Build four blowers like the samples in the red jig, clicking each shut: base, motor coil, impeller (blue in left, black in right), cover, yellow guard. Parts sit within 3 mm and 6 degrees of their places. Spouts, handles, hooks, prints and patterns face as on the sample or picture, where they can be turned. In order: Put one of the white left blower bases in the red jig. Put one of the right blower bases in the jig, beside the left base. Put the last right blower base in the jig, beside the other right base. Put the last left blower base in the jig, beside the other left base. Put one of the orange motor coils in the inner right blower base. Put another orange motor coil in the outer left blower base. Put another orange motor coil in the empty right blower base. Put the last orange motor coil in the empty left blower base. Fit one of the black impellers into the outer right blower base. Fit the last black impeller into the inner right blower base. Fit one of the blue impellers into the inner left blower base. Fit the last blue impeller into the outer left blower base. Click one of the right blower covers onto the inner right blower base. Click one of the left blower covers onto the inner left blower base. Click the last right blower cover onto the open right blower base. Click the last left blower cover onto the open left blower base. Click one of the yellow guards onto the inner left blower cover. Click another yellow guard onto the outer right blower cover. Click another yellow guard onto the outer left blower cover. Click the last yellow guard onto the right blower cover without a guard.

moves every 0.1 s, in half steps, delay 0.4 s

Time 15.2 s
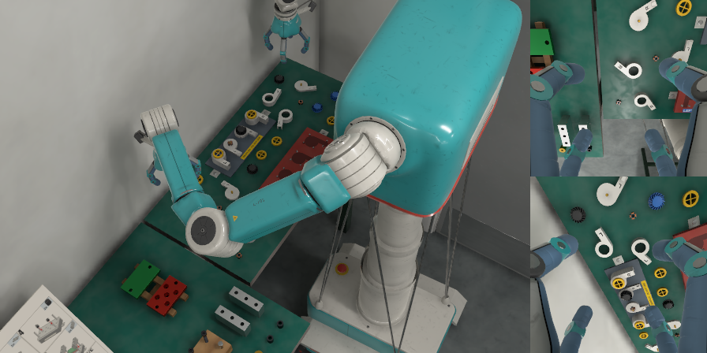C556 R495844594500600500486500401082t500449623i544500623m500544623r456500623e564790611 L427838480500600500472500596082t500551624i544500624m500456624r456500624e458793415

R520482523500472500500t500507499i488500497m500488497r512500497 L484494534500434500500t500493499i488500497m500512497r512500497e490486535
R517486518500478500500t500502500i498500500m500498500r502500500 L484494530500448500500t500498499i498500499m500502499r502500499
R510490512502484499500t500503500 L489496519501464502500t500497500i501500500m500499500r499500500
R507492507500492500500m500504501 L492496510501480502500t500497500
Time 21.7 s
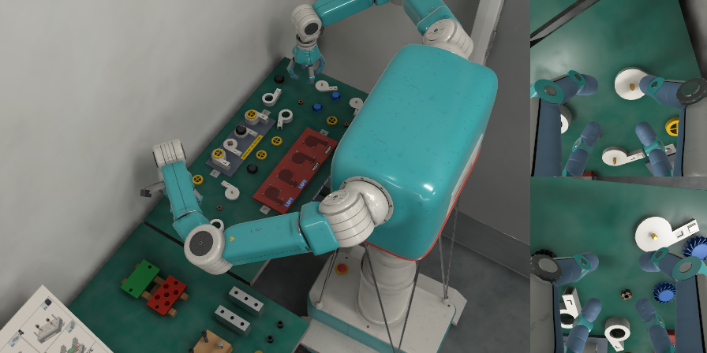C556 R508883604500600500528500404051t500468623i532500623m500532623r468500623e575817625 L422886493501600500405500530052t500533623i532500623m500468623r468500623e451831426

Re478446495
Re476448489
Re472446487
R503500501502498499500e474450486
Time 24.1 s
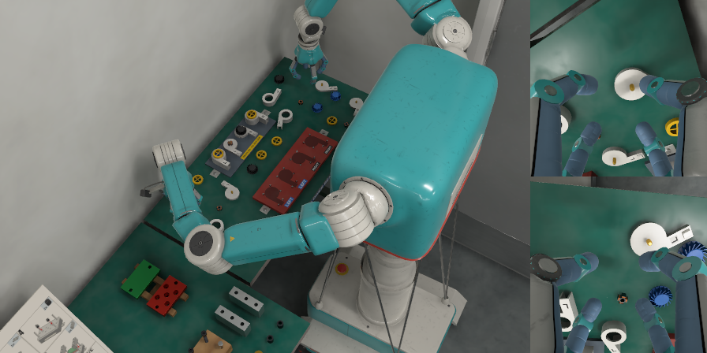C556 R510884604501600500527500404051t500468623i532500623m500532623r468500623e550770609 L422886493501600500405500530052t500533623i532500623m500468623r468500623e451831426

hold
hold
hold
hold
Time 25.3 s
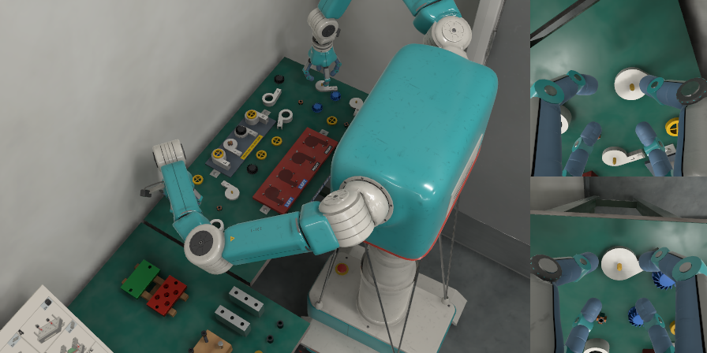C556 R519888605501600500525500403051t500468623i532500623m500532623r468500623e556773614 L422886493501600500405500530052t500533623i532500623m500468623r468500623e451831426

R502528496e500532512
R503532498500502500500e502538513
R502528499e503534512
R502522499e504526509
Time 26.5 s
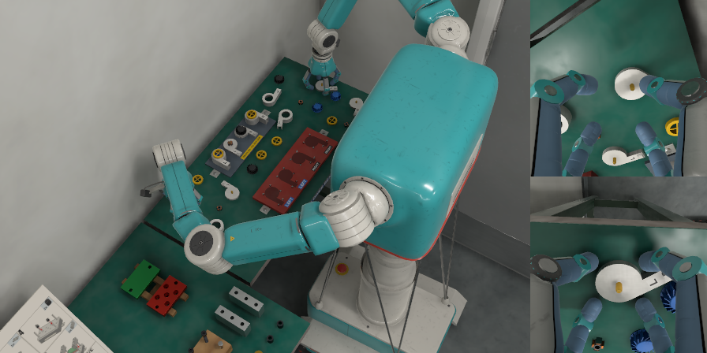C556 R519898605501600500524500403051t500468623i532500623m500532623r468500623e557784618 L422886493500600500405500530052t500533623i532500623m500468623r468500623e451831426

Rt500505500i495500500m500495500r505500500
Rt500503500i495500500m500495500r505500500e513510508
Rt500502499i497500499m500497499r503500499
Rt500502499i496500499m500497499r503500499
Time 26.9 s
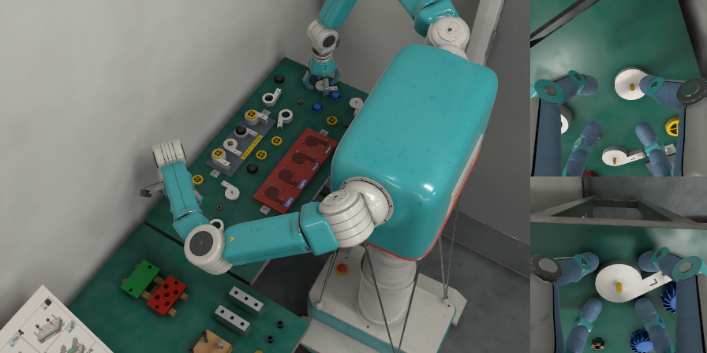C556 R519898605501600500524500403047t500470623i531500623m500531623r469500623e558785618 L422886493500600500405500530052t500533623i532500623m500468623r468500623e451831426

R502500499m500497499
Rt500502500
Ri498500500
hold
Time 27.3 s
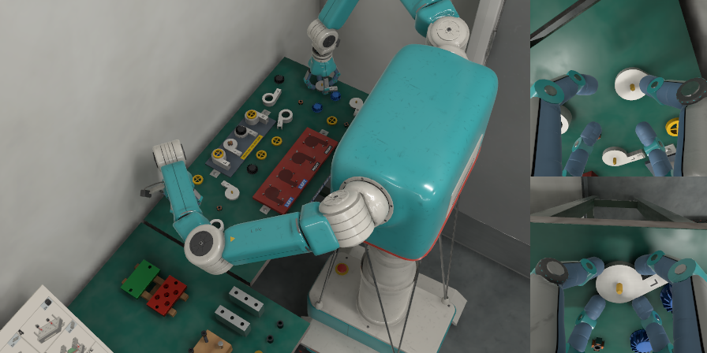C556 R519898605501600500524500403040t500474623i527500623m500527623r473500623e559786619 L422886493501600500405500530052t500533623i532500623m500468623r468500623e451831426

R501492497
R499482491499502503500e513500506
R492468474499506503500e517502508
R488458456500508500500e509498503
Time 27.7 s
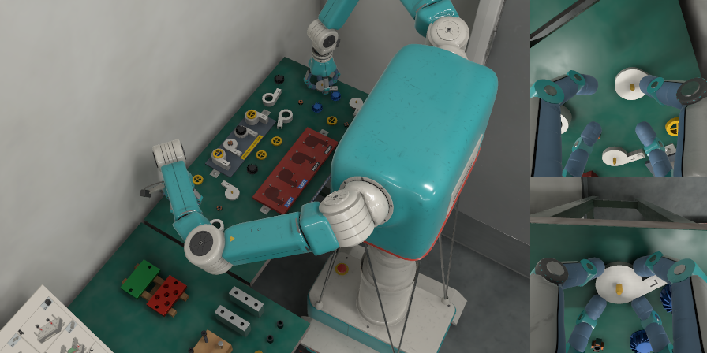C556 R519898605501600500524500403039t500475623i526500623m500527623r474500622e559786619 L422886493501600500405500530052t500533623i532500623m500468623r468500623e451831426

R478462433500512500500e482496490
R471474412500518500500
R466486398500520500500
R466494391499522498500
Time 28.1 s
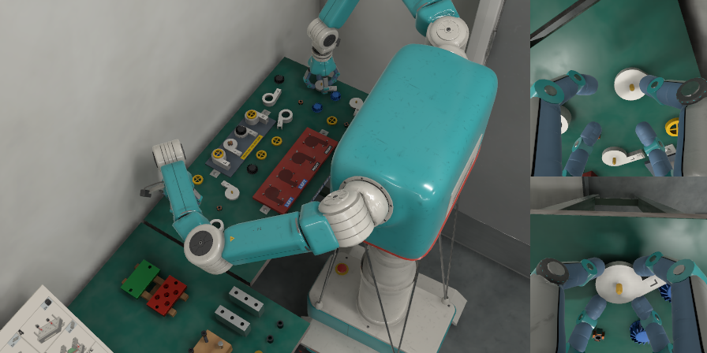C556 R519894602500600500522500402039t500475623i526500623m500527623r474500622e561786620 L422886493501600500405500530052t500533623i532500623m500468623r468500623e451831426

R466496391499522498500e421512449
R465498392498522501500e425508444
R465498392498522501500
R466498391500522500500
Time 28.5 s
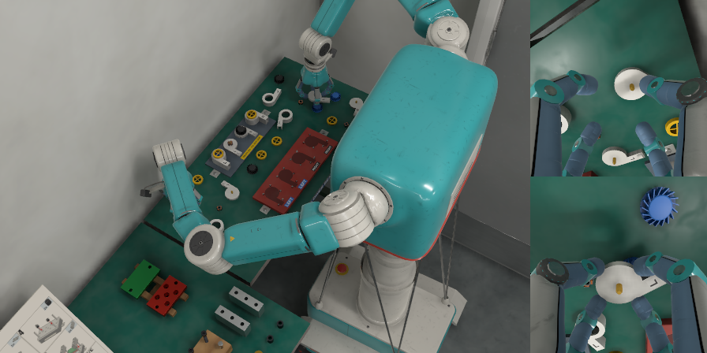C556 R511889582500600500508500400039t500475623i526500623m500527623r474500622e549786614 L422886493500600500405500530052t500533623i532500623m500468623r468500623e451831426

R465496392500522500500
R465496392498522501500
R465498392498522501500e446520421
R467498395500522500500e451516415 Le502500499
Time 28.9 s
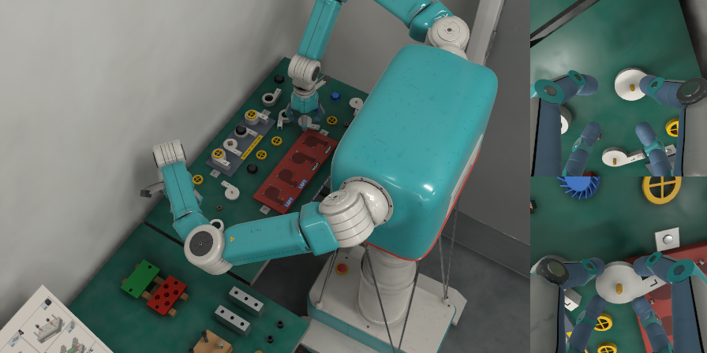C556 R504889561500600500493500400039t500475623i526500623m500527623r474500622e536788604 L422887493501600500405501530052t500533623i532500623m500468623r468500623e451831426

R472498406500518500500
R478498423500514500500
R483494449499510503500
R492498469498506501500
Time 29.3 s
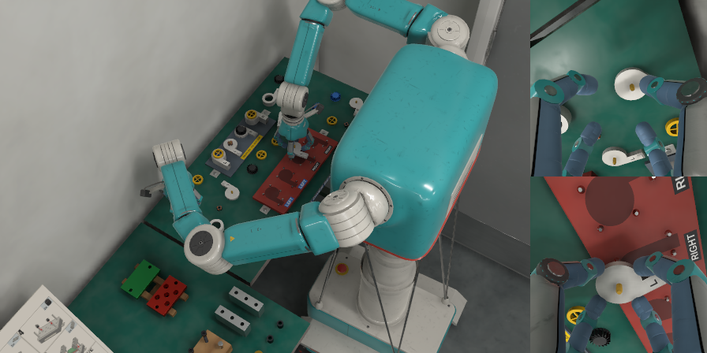C556 R496889537500600500477500403039t500475623i526500623m500527623r474500622e523793588 L422886493501600500405501530052t500533623i532500623m500468623r468500623e451830426

R496496486
hold
hold
hold
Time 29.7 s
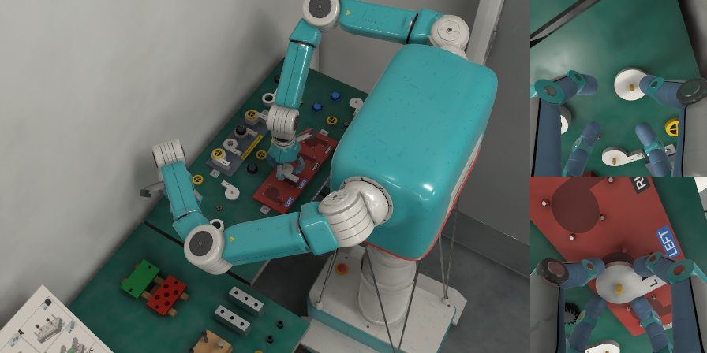C556 R490889520500600500466500406039t500475623i526500623m500527623r474500622e517796574 L422886493501600500405500530052t500533623i532500623m500468623r468500623e451831426

R502502503501502502500 L500510507
R503506508 L497524514
R503510512 L498538518
R503512512502502499500 L497544517
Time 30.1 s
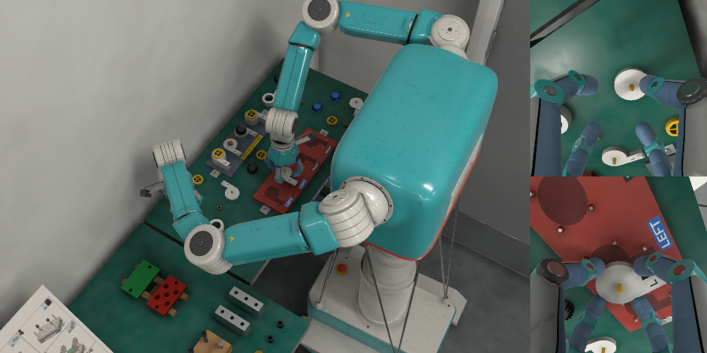C556 R490889519500600499465499406039t500475623i526500623m500527623r474500622e517796573 L422886493501600500405500530052t500533623i532500623m500468623r468500623e451831426

R504512507 L499538510
R503512501500500500500 L501526502
R502510499 L502514499
R502506499 L502508499
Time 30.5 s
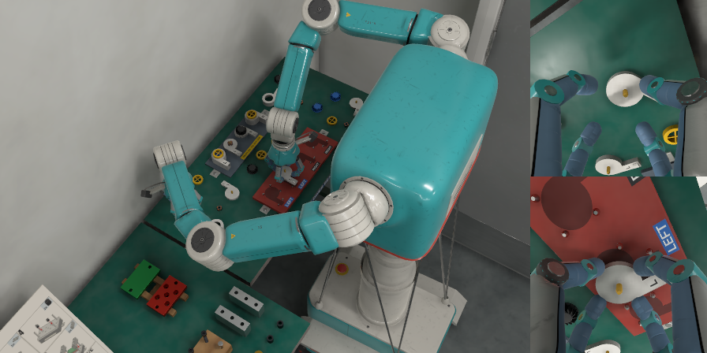C556 R490890520500600500464500407039t500475623i526500623m500527623r474500622e517797574 L421892496501600500405501530052t500533623i532500623m500468623r468500623e452833430

R500506500
R500506500
hold
hold
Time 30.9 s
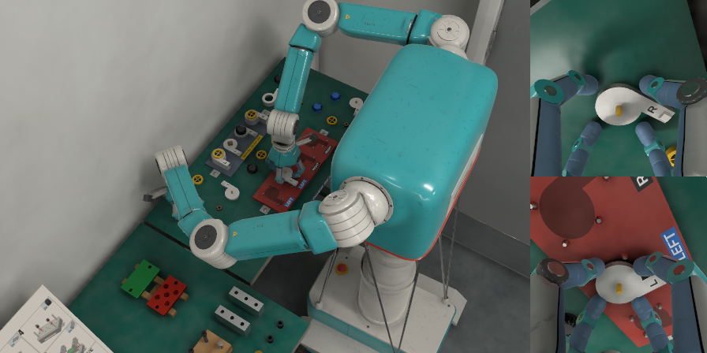C556 R490893521500600500463500407039t500475623i526500623m500527623r474500622e517799574 L421899497501600500405501530052t500533623i533500623m500467623r468500623e453835432

Rt500501500i499500500m500499500 L502502499t500495500i496500500m500504500r504500500
Rt500499500i500500501m500499500r501500500 L502500499
Rt500498500i502500500m500502500r498500500 Lt500495500m500504500r504500500
Rt500497500i503500500m500503500r497500500 Lt500496500i496500500m500504500r504500500
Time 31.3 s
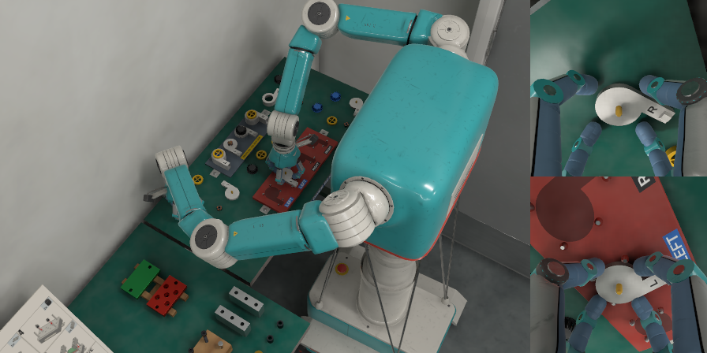C556 R490895521500600500463500407039t500475623i526500623m500527623r474500622e517800574 L421899497500600500405500530052t500533623i533500623m500467623r468500623e453835432

R502494499t500496500i505500500m500504500r495500500 Li496500500m500504500r504500500
R502486499t500495500i505500500r497500500
R501476502t500496500i504500500r497500500e500478500 Lt500498500
R505474508m500501500 Lr502500500
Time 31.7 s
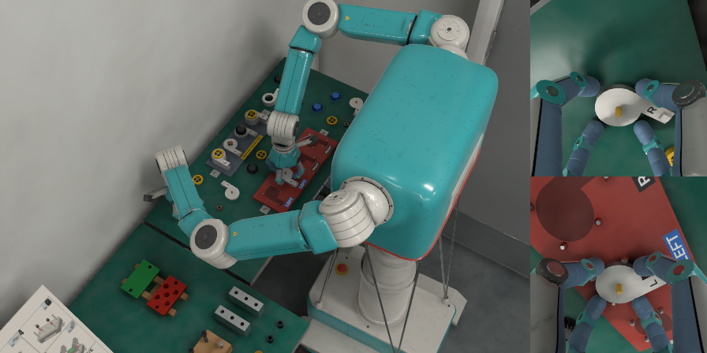C556 R490895521500600500463500407040t500474623i526500623m500527623r474500622e517800574 L421899497500600500405500530045t500528623i530500623m500470623r471500623e453835432

R519480521500502500500m500501500 Lt500497499m500503499r502500499
R534488537500504500500m500501500r499500500 L503498501i499500499
R548492559500506500500 L512492504500506500500
R562496576500508500500r499500501 L525482512500516500500
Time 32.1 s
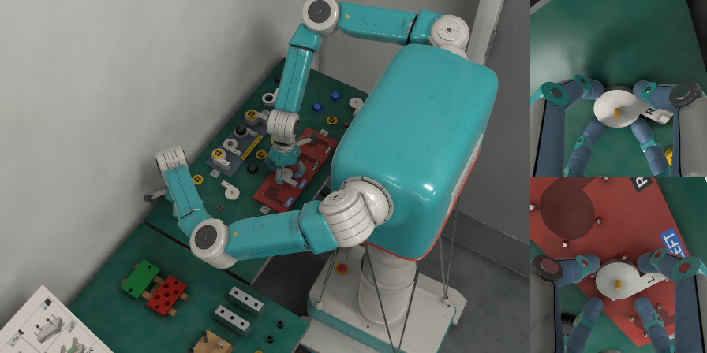C556 R490892521500600500463500407049t500469623i531500623m500531623r470500622e517798574 L421899497500600500405500530041t500526623i527500623m500472623r474500623e453836432

R574498588500510500500e545474576 L545464521500532500500
R580498593499510498500 L566452531500550500500
R580496596499510498500 L586460539500564500500
R580498596502510499500 L601472548500574500500
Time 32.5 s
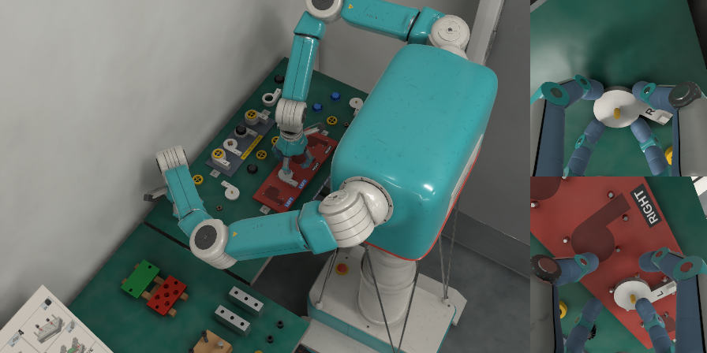C556 R497890530500600500461500408050t500468623i532500623m500532623r469500622e520793582 L422898497500600500405500532039t500525623i527500622m500473623r474500622e453836432

R580498596502510499500e578480571 L606482552500580500500
R579498594500510500500 L606494552500580500500
R579498594500510500500 L608498551500580500500
R577498591502510499500e619500565 L608498551500580500500
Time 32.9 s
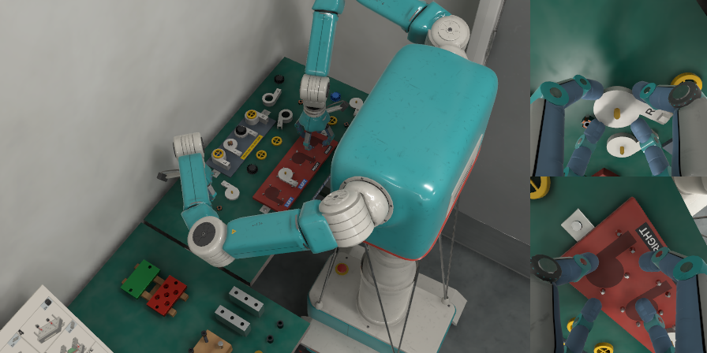C556 R514890550500600499454500411051t500468623i532500623m500532623r468500623e533788600 L435891504500600500422500563039t500525623i527500622m500473623r474500622e452833433

R567496580502510499500e622508554 L606496552500580500500
R556498566500508500500e612510539 L606496552499578498500
R538498547e578510520 L606496552501580497500
R523498528502502499500e545506511 L602498550502578499500
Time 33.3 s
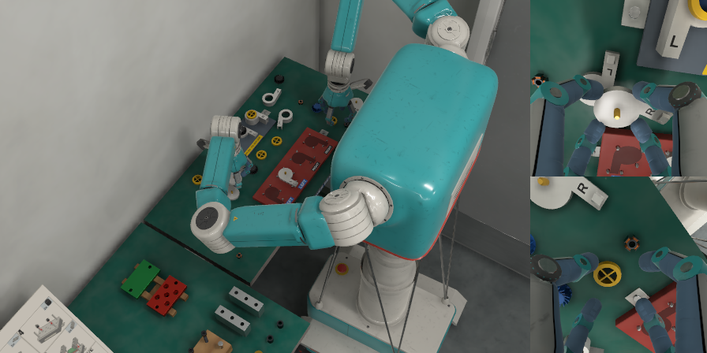C556 R531890571500600499447499415051t500468623i532500623m500532623r468500623e553785616 L459889515500600500472500596039t500525623i527500622m500473623r474500622e453833443

R510496512 L591498543500568500500
L575498534500556500500
L551498524502538499500
L530498513502522499500
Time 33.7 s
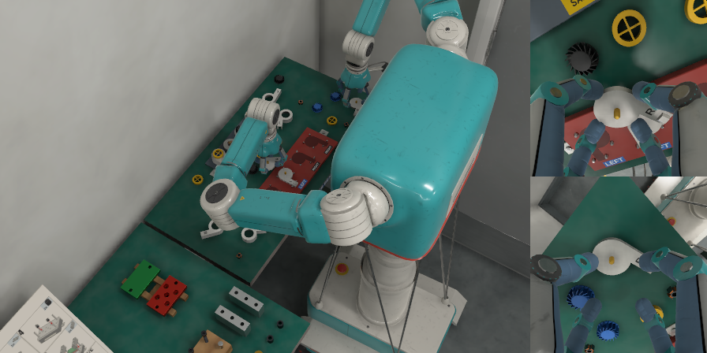C556 R544890586500600499442500418051t500468623i532500623m500532623r468500623e579786626 L485889528501600499540500592039t500525623i527500622m500473623r474500622e460832462

R499498498 L516498506500510500500
hold
L500496500500500500500
hold
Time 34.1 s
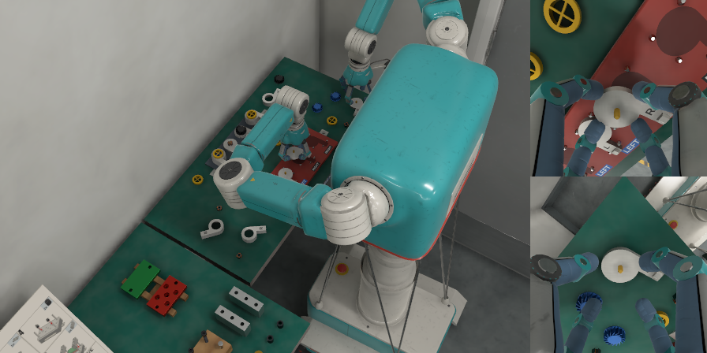C556 R545890587501600500442500419051t500468623i532500623m500532623r468500623e579786626 L498889534500600499569500572039t500525623i527500622m500473623r474500622e464831470

L499498498
R502504499 L502502499500502500500
R503512498 L505506497500504500500
R502520496 L505512497500504500500
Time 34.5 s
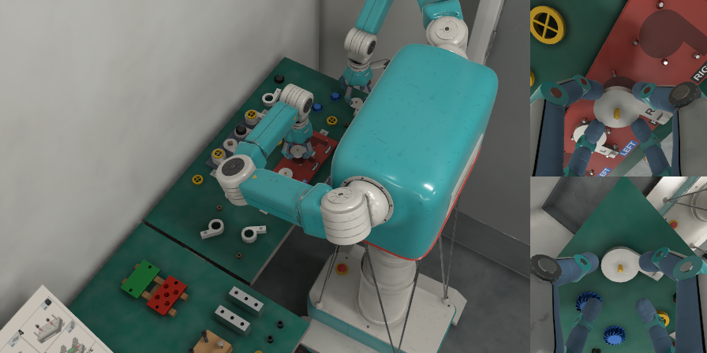C556 R544890587501600500442500419051t500468623i532500623m500532623r468500623e579787626 L500889535500600499573500569039t500525623i527500622m500473623r474500622e465831472

R502524496 L504516495500506500500
R502524499 L502514496
R502520499 L503512498
R502514499 L502510499
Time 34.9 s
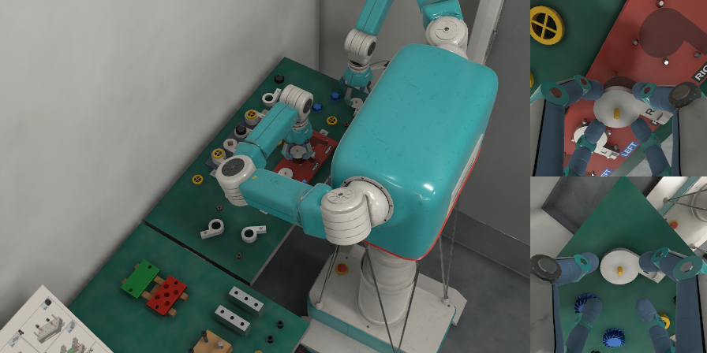C556 R545891587501600500442500419051t500468623i532500623m500532623r468500623e579788626 L500890535500600499574500568039t500525623i527500622m500473623r474500622e466831472

R502510499 L502508499
L502506499
L502504499
L500502500
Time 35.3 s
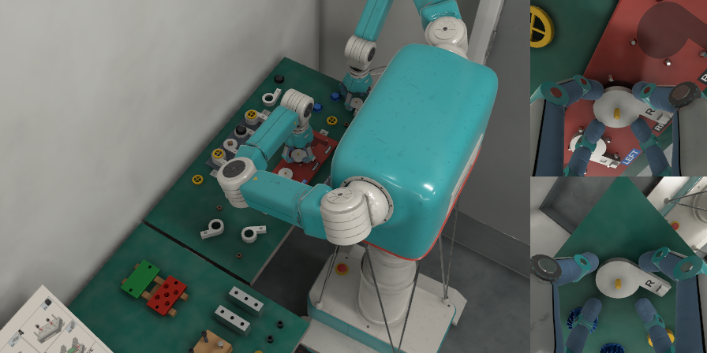C556 R545897586501600500442500419051t500468623i532500623m500532623r468500623e576792626 L501893535500600499575500566039t500525623i527500622m500473623r474500622e466833471

Rr499500500
Rm500501500
Ri501500501m500501501
Rt500504501i497500501m500497501r503500501 Li499500501
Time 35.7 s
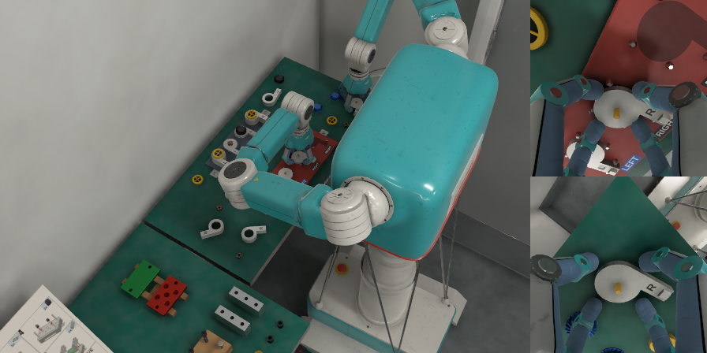C556 R545898587500600500442500419051t500468623i532500623m500532623r468500623e576793626 L501895534501600499575500566039t500525623i527500622m500473623r475500622e466834471

R502500499t500504500i496500500m500496500r504500500 L502500499t500499500i499500500m500501500r501500500
Rt500505500i495500500m500495500 Lt500501500i501500500m500499500r499500500
Rt500504500i495500500m500495500r505500500 Lt500502500i502500500m500498500r498500500
Rt500502499i497500499m500497499r503500499 L500496500t500504500i504500500m500496500r496500500
Rt500503499i497500499m500497499r503500499 L500490500t500505500i504500500m500495500r496500500
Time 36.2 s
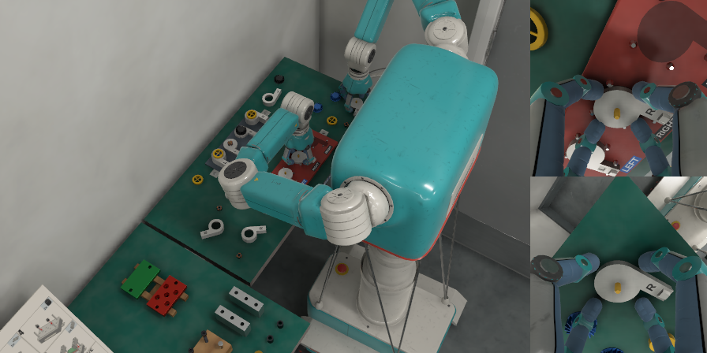C556 R545898586500600500442500419048t500470623i531500623m500531623r469500623e576793626 L501895535500600499575500566039t500525623i526500622m500473623r475500622e467834471

Ri497500499m500497499 L499482498t500505500m500497500
L491470494500506500500r497500500
L478464485500516500500
L452470471501528502500i501500501e466482463
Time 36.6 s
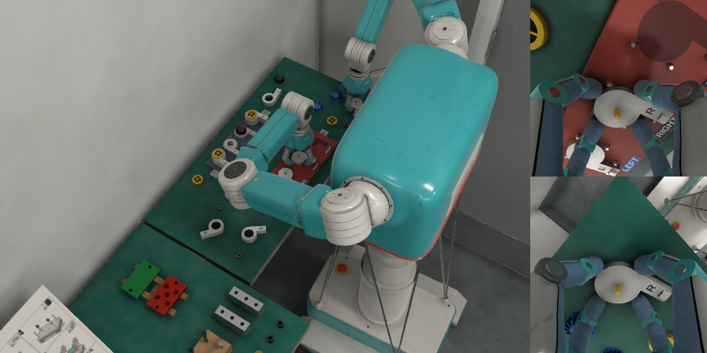C556 R545898586501600500442500419040t500473623i527500623m500527623r473500623e576793626 L501895535500600499575500566044t500528623i529500622m500470623r472500622e467834471

R499498498500498500500 L430480460500542500500i501500501r499500501
R495492492500490500500 L407488446500556500500m500499501
R483482482498480501500 L393494439500566500500
R466466463500462500500r502500500 L387498433500570500500
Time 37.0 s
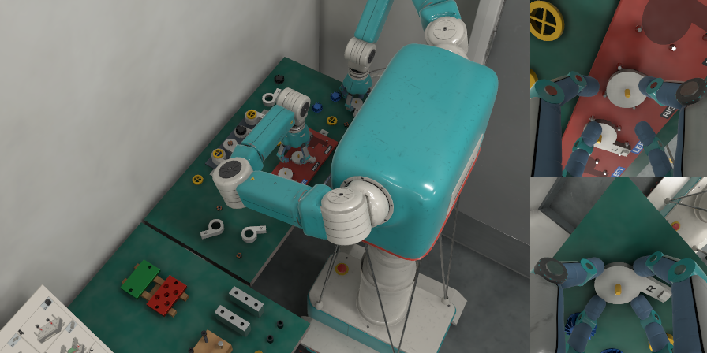C556 R545898587501600500442501419039t500474623i526500622m500526622r473500622e576793626 L497889532500600499581500559050t500532623i531500622m500468623r469500623e464830470

R449456445501442502500 L389500434500568500500
R434462429501424502500e400472458 L402504442500560500500
R423474419500412500500e381474439 L420508452500550500500
R418484412500406500500 L445508467500536500500
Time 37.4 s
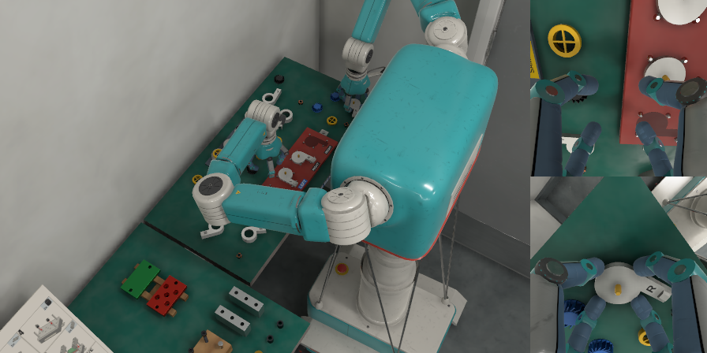C556 R542896584501600500452500413038t500474623i526500622m500526622r473500622e574792625 L476888520500600499598500519051t500532623i532500623m500467623r468500623e453825455

R420492414500408500500 L468506480500522500500
R431498424500418500500 L485502491499510503500
R442498438498432501500
R463498458498454501500
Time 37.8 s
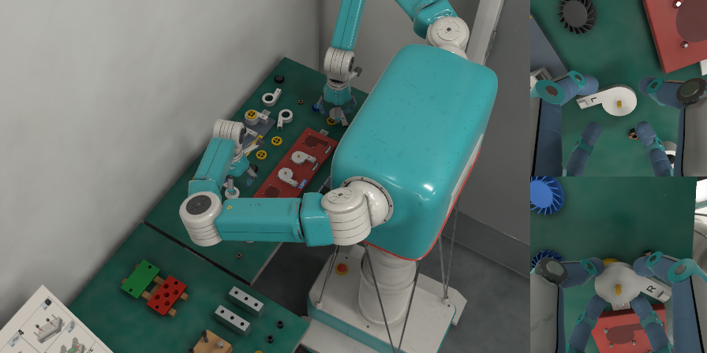C556 R526889568500600500510500400038t500474623i526500622m500526622r474500623e553786616 L456889509500600500598500478052t500532623i532500623m500467624r468500623e448820439

R479498475499472503500 L504496499500500500500
R490496488499486503500
R498496497500496500500
hold
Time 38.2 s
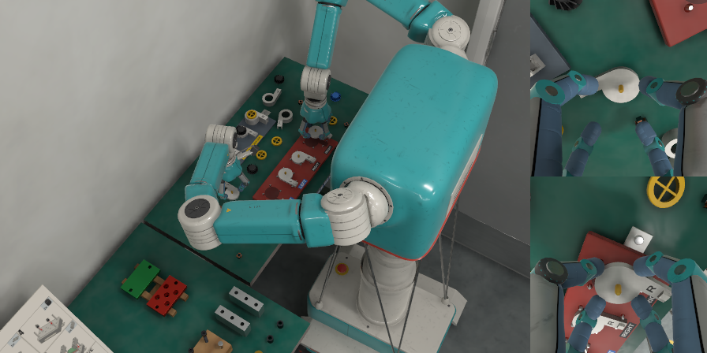C556 R511889552501600500562500421038t500474623i526500622m500526622r474500623e534785601 L452890507499600499596500471052t500532623i532500623m500467624r468500623e448819437

hold
R502502499 L503504501500502500500
R503506501 L504512499500504500500
R503510501 L506520498500504500500
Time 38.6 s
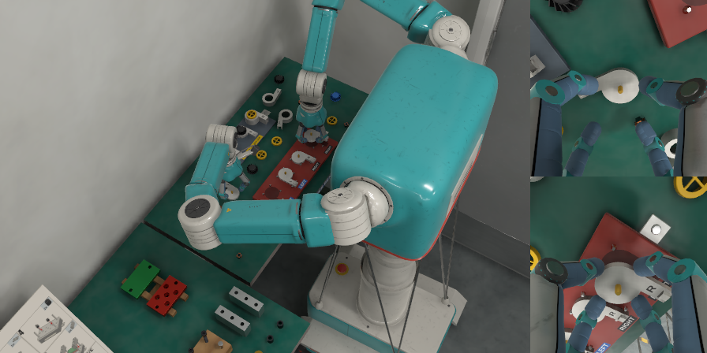C556 R509888550500600500569500428038t500474623i526500622m500526622r474500623e531786598 L453890507500600499596500471052t500532623i532500623m500467624r468500623e448819437

R503514501i499500500 L506524498500504500500
R502514499 L504524499
R502512499 L502522499
R502508499i498500500 L502516499
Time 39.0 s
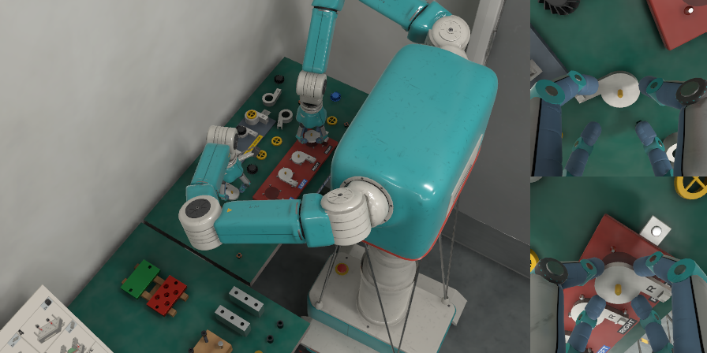C556 R509890551500600500569500427038t500474623i526500622m500526622r474500623e531786598 L453892507500600499595500469052t500532623i532500623m500467624r468500623e448820437

R502506499 L502508499
R502506499 L502502499
R500506500
R500502500
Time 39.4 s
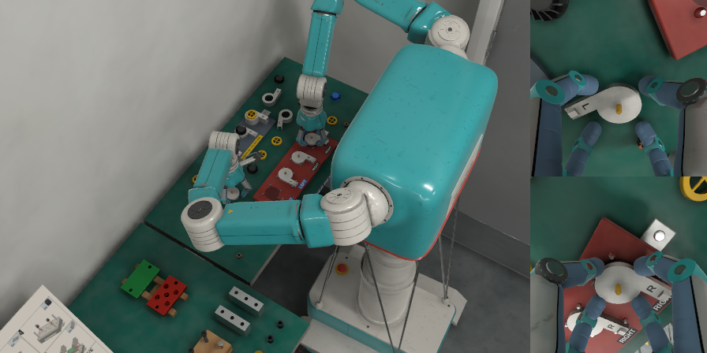C556 R510893551500600500569500427038t500474623i527500623m500526622r474500623e530789598 L454898507500600499595500468052t500532623i532500623m500467624r468500623e449823438

hold
Li501500500
Lm500501499r500500499
Rt500501500m500499500 Lt500497501i496500500m500505500r505500500
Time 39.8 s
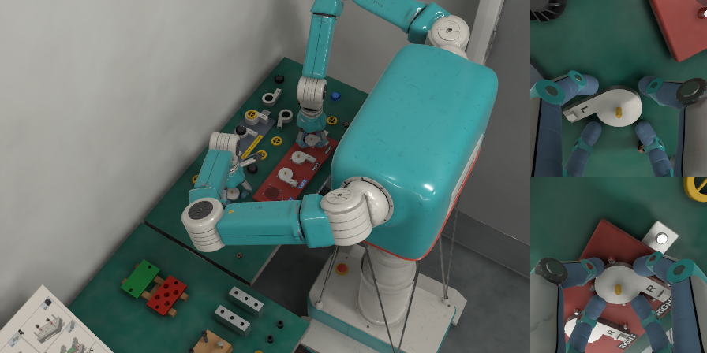C556 R510895551500600500569500427038t500474623i526500623m500526622r474500623e530791597 L454898507500600499595500468052t500532623i532500623m500467623r468500623e449824438

Ri499500500r501500500 Lt500496500i495500500m500505500r505500500
R502500499t500499500i501500500m500501500r499500500 L502498499t500495500m500505500r505500500
Rt500498500i502500500m500502500r498500500 Lt500495500i495500500m500504500r504500500
R500496500t500497500i503500500m500502500r498500500 Lt500498499i497500499m500503499r503500499
R500492500t500498500r498500500 Lt500498499i497500499m500504499r503500499
R500486500r499500500 Li497500499r504500499
R501478502t500499500m500501500r499500500
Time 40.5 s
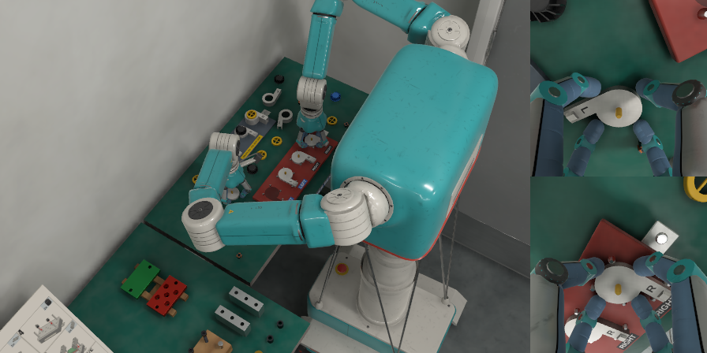C556 R510895550500600500569500427039t500474623i526500623m500527623r473500623e530791597 L454898507500600500595500468042t500528623i528500623m500472623r472500623e449824438

R501474509500502500500m500501500e508474504
R498480526500506500500m500501500 Lr502500500
R494488545500510500500
R490496571500514500500m500501500 L504490499500492500500
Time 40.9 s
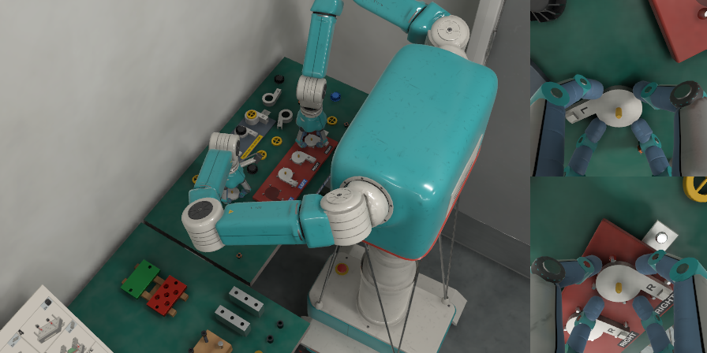C556 R509894551500600500569500427043t500472623i529500623m500528623r471500623e530790598 L454899507500600499595500468039t500526622i527500623m500474623r474500623e449824438

R487498593500518500500 L507480500500480500500
R486498605500522500500 L512466500500462500500r503500499
R485498608500524500500 L519458497500444500500
R487498600503520501500 L524462496500424500500
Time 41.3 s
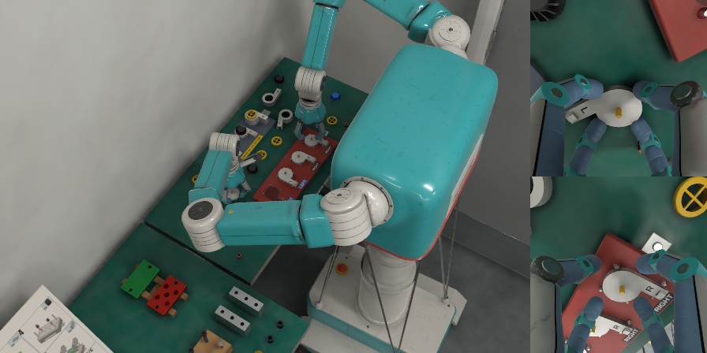C556 R509890556500600500566500425045t500471623i529500623m500529623r471500623e534786601 L454899507500600499595500468038t500526622i527500623m500474623r474500623e449824438

R489498581503516501500 L528472499500412500500
R492496553500512500500e518502512 L529486497500406500500
R496496531500508500500e508498504 L529494497500404500500
R500496514 L529498497500404500500
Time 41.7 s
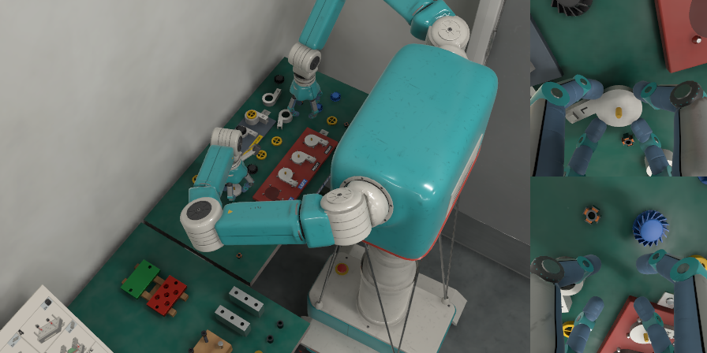C556 R505890578500600499553499415046t500471623i529500623m500530623r471500623e545786611 L456893507500600499600500495038t500526622i527500623m500474623r474500623e448822437

L529498497500404500500
R500498500 L531498496500404500500e512534497
L529498497500404500500
R501498497 L529498497500404500500
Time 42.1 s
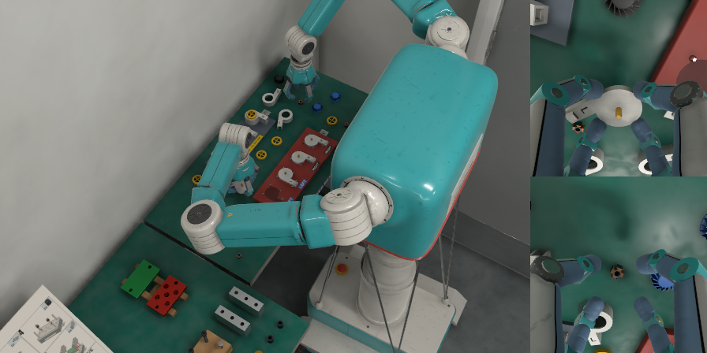C556 R503890591500600500545500410046t500471623i529500623m500530623r471500623e550786614 L462889506500600499580500560038t500526622i527500623m500474623r474500623e449824436

L529498497500404500500
L532498498500404500500
L529498497500404500500
L529498497500406500500
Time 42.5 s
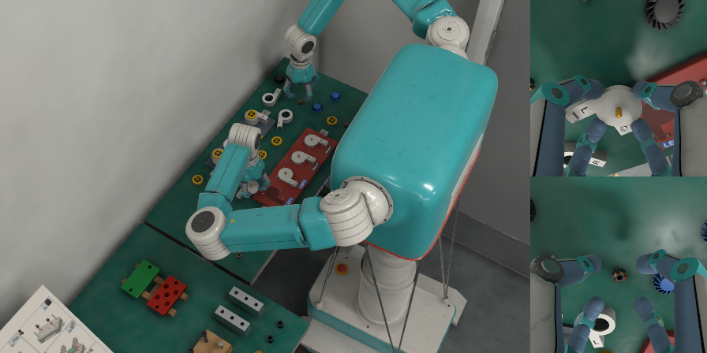C556 R503890592500600500544500410046t500471623i529500623m500530623r471500623e550786614 L468889506501600499520500598038t500526622i527500623m500474623r474500623e451831436

L529498497500408500500
L527498497500418500500
L521498498500434500500e512520504
L513498498500454500500e501500504
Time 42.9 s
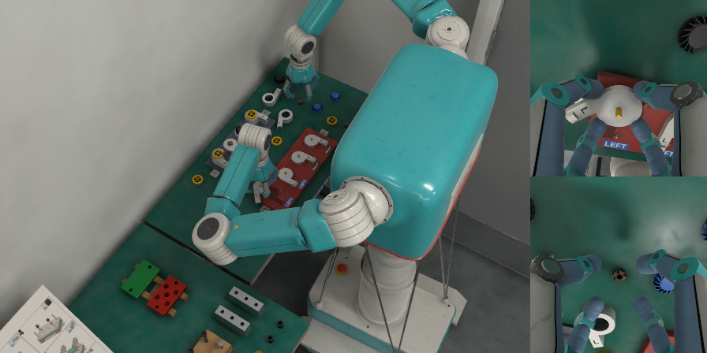C556 R503890592500600500544500410046t500471623i529500623m500530623r471500623e550786614 L475889506501600500450500586038t500526622i527500623m500474623r474500623e454837436

L509498499500472500500e498494504
L504498499500486500500
hold
hold
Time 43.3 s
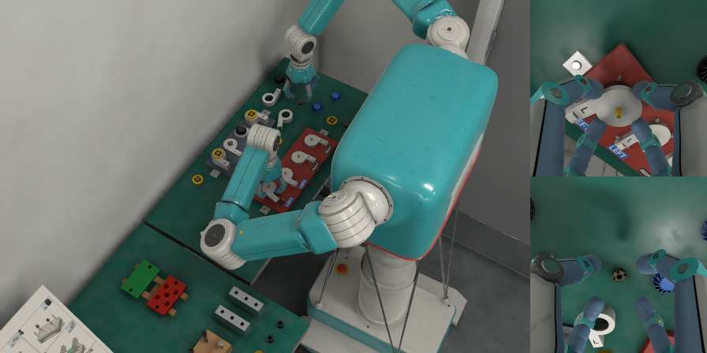C556 R503890592500600500544500410046t500471623i529500623m500530623r471500623e550786614 L480889505501600501409500542038t500526622i527500623m500474623r474500623e458844436

R501500497500502500500t500504500i497500500m500497500r503500500 L502500499
R500502493500504500500t500508500i493500500m500492500r507500500 L504504499
R498504489500506500500t500501500i497500500m500497500r503500500 L504510499
R500506488500508500500t500502500i498500500m500498500r502500500 L503512501
